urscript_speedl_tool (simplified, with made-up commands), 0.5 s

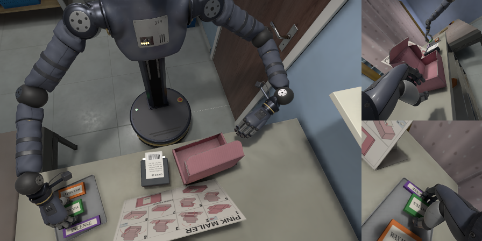R -407 855 -36, 0 100 0, 43 0 -91, 49, tips 15 13 124, 21 78 126, 4 78 125, -13 77 122, -28 74 109. L 298 796 298, -30 93 -23, 73 37 57, 25, tips 15 -27 124, 21 -67 125, 4 -67 125, -12 -67 121, -27 -69 109. Base. Camera 1739, 3 92 39, 100 -4 0

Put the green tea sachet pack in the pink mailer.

right: speedl(in_tool([0.083, -0.011, -0.063, 0.00, 0.00, 0.00]), a=5)
right: rq_move(163)
right: set_thumb([0.000, 0.000, 0.000])
right: set_index([0.000, 0.000, 0.000])
right: set_middle([0.000, 0.000, 0.000])
right: set_ring([0.000, 0.000, 0.000])
right: set_little([0.000, 0.000, 0.000])
left: speedl(in_tool([0.000, 0.000, 0.000, 0.00, 0.00, 0.00]), a=5)
left: rq_move(189)
left: set_thumb([0.000, 0.000, 0.000])
left: set_index([0.000, 0.000, 0.000])
left: set_middle([0.000, 0.000, 0.000])
left: set_ring([0.000, 0.000, 0.000])
left: set_little([0.000, 0.000, 0.000])
set_base([0.000, 0.000, 0.000])
